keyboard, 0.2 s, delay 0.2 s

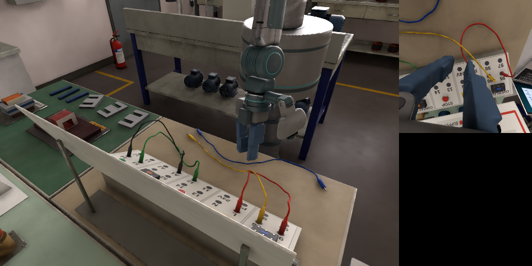R 125 465 508, -6 97 -24, 49 -18 -85, 25. Camera 1418, -2 60 80, 100 4 0

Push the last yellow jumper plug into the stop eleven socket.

> a4 w10 i1 l2
